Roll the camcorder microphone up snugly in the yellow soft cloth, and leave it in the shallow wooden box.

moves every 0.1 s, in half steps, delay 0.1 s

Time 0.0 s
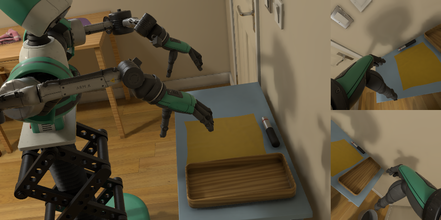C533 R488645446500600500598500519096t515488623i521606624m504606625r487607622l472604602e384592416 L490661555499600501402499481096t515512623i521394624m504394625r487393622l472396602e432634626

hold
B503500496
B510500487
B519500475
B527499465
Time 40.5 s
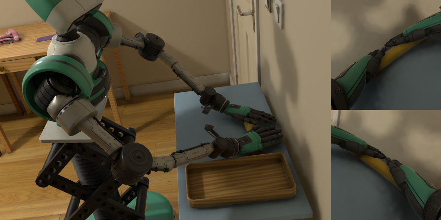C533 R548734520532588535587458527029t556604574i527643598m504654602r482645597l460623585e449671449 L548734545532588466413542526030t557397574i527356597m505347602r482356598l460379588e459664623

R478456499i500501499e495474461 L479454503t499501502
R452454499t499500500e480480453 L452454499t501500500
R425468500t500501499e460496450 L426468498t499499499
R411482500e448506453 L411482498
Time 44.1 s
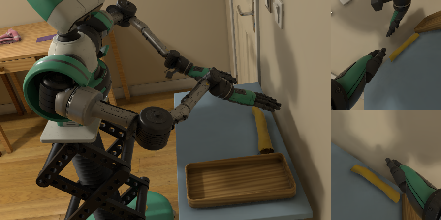C533 R544704533514599500599486500029t555604574i527644597m504654602r482645597l460623585e467652460 L515706584535592484415538535030t556396574i527357597m505347602r483355598l460377585e428635660

L495496507
R500500500
hold
hold
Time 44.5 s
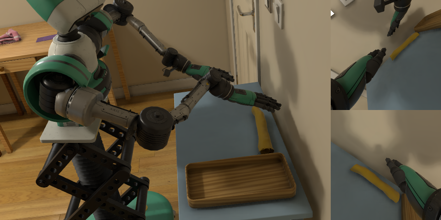C533 R544704533514599500599486501029t555604574i527644597m504654602r482645597l460623585e467652460 L515706585535593485414538536030t556396574i527357597m505347602r483355598l460377585e427634660

hold
Rt503498501i500498502
Rt519481511i498490510m500493506r500498502
Rt521452530i497482517m500481515r502489510l502497504
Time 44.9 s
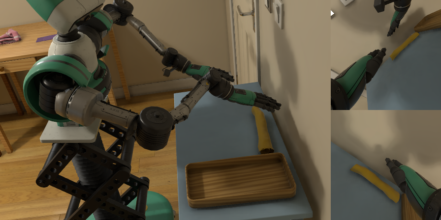C533 R544704533514599500599486501031t562599577i526640601m504651604r482644598l460623585e467652460 L515706585535593485414538536030t556396574i527357597m505347602r483355598l460377585e427634660

Rt499425543i496474520m500468518r503481516l505493508
Rt455412538i496474516m500469514r504475517l509487513
Rt446432519i498481510m500477508r503477513l509486512
Rt461461503m500485503r502482508
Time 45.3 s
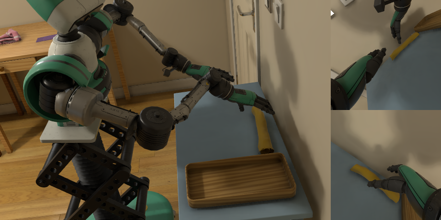C533 R544704533514599500599486501092t536504626i521610623m504614624r486617618l469610598e467652460 L515706585535593485415538536030t556396574i527357597m505347602r483355598l460377585e427634660

Rt484483497m500492501l503494504
Rt491494498
R506502499500502500500t493507500i500494501m500494500r500493500l501496503
R516508498500504500500t495511501i500489501m500489500r500488500l501492504
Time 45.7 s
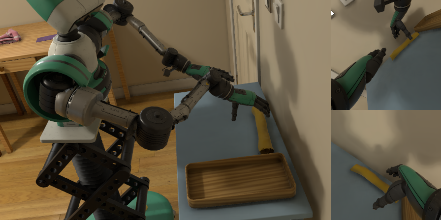C533 R545705533514599500599486500093t516494624i521602625m504603625r487603622l472602603e467652460 L515706585535593485415538536030t556396574i527357597m505347602r483355598l460377585e427634660

R527514498500506500500t498515501i500487501m500488500r500488500l501492504e507496521
R531516496500506500500t500512500i500488500m500488500r500488500
R531514496500508500500t500501500i500499500m500499500r500494500l500494503
R529516496500508500500t500506500i500496500m500498500r500494500l500492503
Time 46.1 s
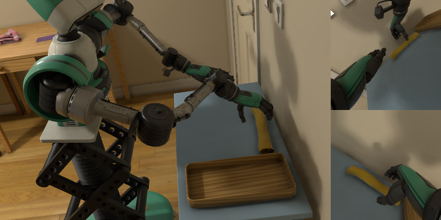C533 R550707532514599500599486496070t515505625i521590625m504591625r487590622l472595607e468652464 L515706585535593485415538536030t556396574i527357597m505347602r483355598l460377585e427634660

R527518498500506500500t500503500m500497500r500498500
R525522497500506500500m500495500r500497500
R518526498i500497500m500495500
R512528498t500504500m500499500
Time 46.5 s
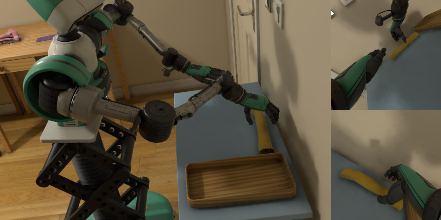C533 R555712532513599499599487492064t515508625i521587626m504588625r487586622l472588609e469653470 L515706585535593485415538536030t556396574i527357597m505347602r483355598l460377585e427634660

R506528499t500511499i500494500m500498500
R502528498t500499500i500499500
R500528500i500501500
R498530500
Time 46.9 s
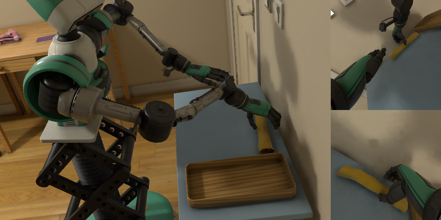C533 R556718531514599499599486492059t515511625i521584626m504586625r487586622l472588609e468655472 L515706585535593485415538536030t556396574i527357597m505347602r483355598l460377585e427634660

R500524502
R500512500
hold
hold
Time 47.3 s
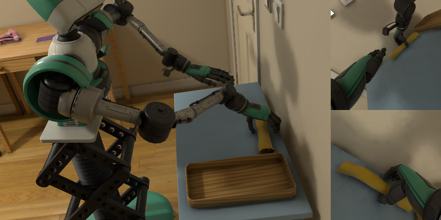C533 R556721531514599499599486492062t515509625i521585626m504586625r487586622l472588609e467657473 L515706585535593485415538536030t556396574i527357597m505347602r483355598l460377585e427634660

Rt500505500i500495500m500494500r500494500l500495500
Rt500511500i500489500m500489500r500489500l500489500
Rt500511500i500488500m500488500r500488500l500489500
Rt500511500i500488500m500488500r500488500l500490500
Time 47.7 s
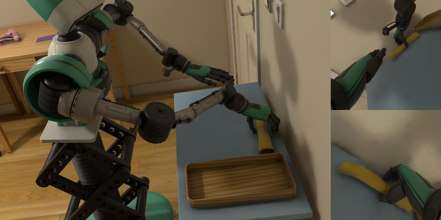C533 R556721531514599499599486492043t515517625i521575626m505576625r487576622l472578609e467657473 L515706585535593485415538536030t556396574i527357597m505347602r483355598l460377585e427634660

Rt500510500i500489500m499488500r500489500l500489500
Rt500510500i500494500m499495500r500495500l500496500
Rt500505500i500495500m500496500r500496500l500495500
Rt500508498i500493499m500497499r500493500l500492500
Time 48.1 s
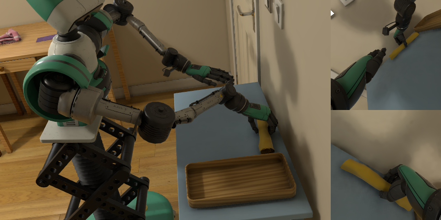C533 R556721531514599499599486492031t515522626i521568626m504567626r487567622l472569610e467657473 L515706585535593485415538536030t556396574i527357597m505347602r483355598l460377585e427634660

Rt501516496i499489497m500494498r500491500l500491500
Rt501523494i499486496m500492498
R498492500t501523494r501495498
R494478499500502500500r501494498
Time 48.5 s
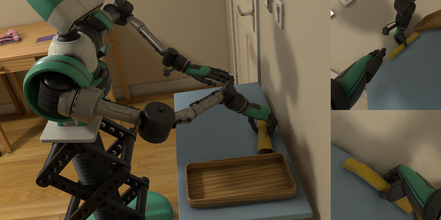C533 R556720531514599499599486492029t517521625i521566626m503565626r487563623l472560610e467657473 L515706585535593485414538536030t556396574i527357597m505347602r483355598l460377585e427634660

R494462499e506482483
R492452501r500495498e507478481
R492452501e506480483
R492456501
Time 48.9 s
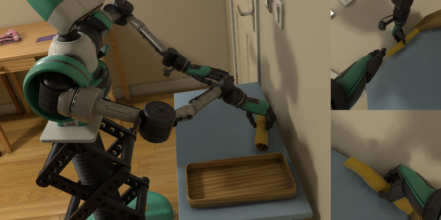C533 R554712531514599499599486491029t517521625i521566626m503564626r487562622l472560610e468653469 L515706585535593485415538536030t556396574i527357597m505347602r483355598l460377585e427634660

R494468499
Rr501496499
hold
hold
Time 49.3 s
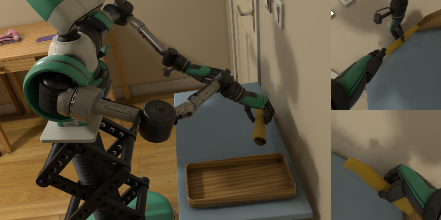C533 R553709531514599499599486491029t517521625i521566626m503564626r487562622l472560610e469652468 L515706585535593485415538536030t556396574i527357597m505347602r483355598l460377585e427634660

hold
hold
hold
hold
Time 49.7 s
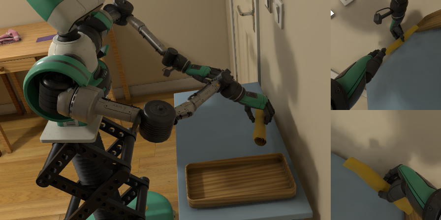C533 R553709531514599499599486491029t517521625i521566626m503564626r487562622l472560610e469652468 L515706585535593485415538536030t556396574i527357597m505347602r483355598l460377585e427634660

hold
hold
hold
hold
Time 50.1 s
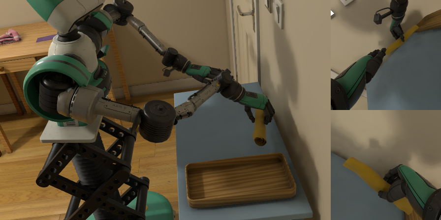C533 R553709531514599499599486491029t517521625i521566626m503564626r487562622l472560610e469652468 L515706585535593485415538536030t556396574i527357597m505347602r483355598l460377585e427634660

hold
hold
hold
hold
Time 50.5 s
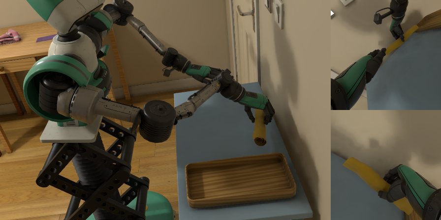C533 R553709531514599499599486491029t517521625i521566626m503564626r487562622l472560610e469652468 L515706585535593485415538536030t556396574i527357597m505347602r483355598l460377585e427634660

hold
hold
hold
hold
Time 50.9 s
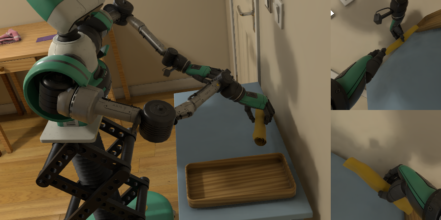C533 R553709531514599499599486491029t517521625i521566626m503564626r487562622l472560610e469652468 L515706585535593485415538536030t556396574i527357597m505347602r483355598l460377585e427634660

hold
hold
hold
hold
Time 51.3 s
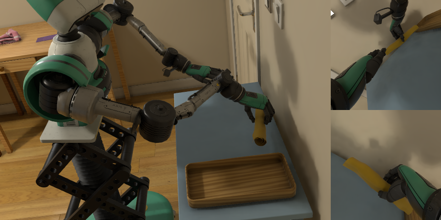C533 R553709531514599499599486491029t517521625i521566626m503564626r487562622l472560610e469652468 L515706585535593485415538536030t556396574i527357597m505347602r483355598l460377585e427634660

hold
hold
hold
hold
